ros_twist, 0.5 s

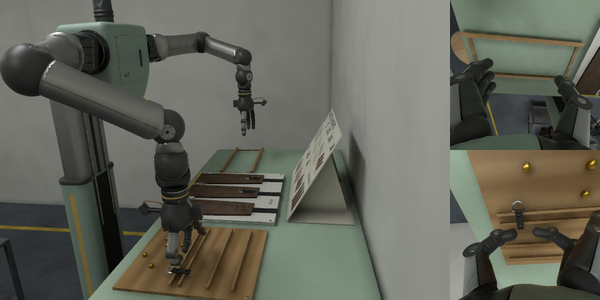R 437 -481 43, 1 1 -100, 0 100 1, 23, tips 0 -21 129, 23 102 129, 0 20 131, -23 101 131. L 455 389 145, 0 -1 -100, -1 -100 1, 105, tips 0 62 145, 23 -60 147, 0 -61 146, -23 -61 146. Base. Camera 718 -1165 505, -22 94 -28, 98 21 -6

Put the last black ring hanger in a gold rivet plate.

right_twist: {linear: {x: -0.002, y: -0.015, z: -0.024}, angular: {x: 0.00, y: 0.00, z: 0.00}}
right_gripper: {position: 0.024}
right_thumb: {thumb_x: 0.000, thumb_y: 0.000, thumb_z: 0.000}
right_index: {index_x: 0.000, index_y: 0.000, index_z: 0.000}
right_middle: {middle_x: 0.000, middle_y: 0.000, middle_z: 0.000}
right_ring: {ring_x: 0.000, ring_y: 0.000, ring_z: 0.000}
left_twist: {linear: {x: 0.001, y: -0.001, z: 0.000}, angular: {x: 0.00, y: 0.00, z: 0.00}}
left_gripper: {position: 0.106}
left_thumb: {thumb_x: 0.000, thumb_y: 0.000, thumb_z: 0.000}
left_index: {index_x: 0.000, index_y: 0.000, index_z: 0.000}
left_middle: {middle_x: 0.000, middle_y: 0.000, middle_z: 0.000}
left_ring: {ring_x: 0.000, ring_y: 0.000, ring_z: 0.000}
cmd_vel: {linear: {x: 0.000, y: 0.000}, angular: {z: 0.000}}
